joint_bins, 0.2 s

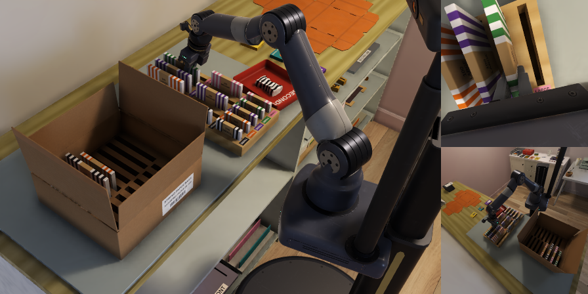R joints 27 53 56 4 56 -15, 637 -280 91, 26 -7 -96, -25 -97 0, 14. Torso joints 582. Base. Camera 66 1012 1121, 23 -68 -70, -93 -37 6

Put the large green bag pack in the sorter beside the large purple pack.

128 128 127 128 128 128 58 128 128 128 128
